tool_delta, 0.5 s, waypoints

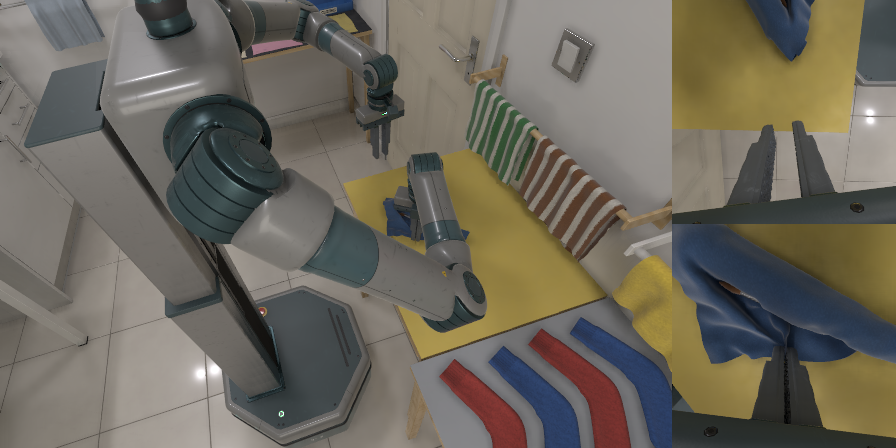R 150 867 651, 0 100 0, 93 0 -36, 2. L 65 748 887, 0 100 0, -90 0 -44, 20. Base. Camera 1641, -7 77 63, 100 9 0

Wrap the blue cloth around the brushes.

R502501481500500504498 L500500500 B500500500
